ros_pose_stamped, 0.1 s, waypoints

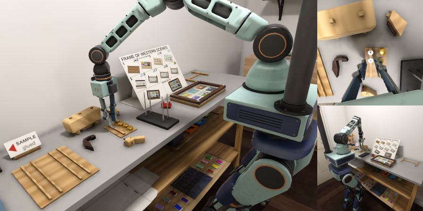R 556 293 54, 0 0 -100, 21 -98 0, 28. Base. Camera -167 747 477, 63 -66 -41, -74 -66 -6
pose: {position: {x: 0.5560, y: 0.2929, z: 0.0544}, orientation: {x: 0.995, y: 0.104, z: -0.001, w: 0.001}}
gripper: {position: 0.0280}
base: {forward: 0.0000, left: 0.0000, turn_left: 0.000}

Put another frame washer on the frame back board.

pose: {position: {x: 0.5560, y: 0.2929, z: 0.0484}, orientation: {x: 0.995, y: 0.098, z: -0.002, w: 0.001}}
gripper: {position: 0.0250}
base: {forward: 0.0000, left: 0.0003, turn_left: 0.000}
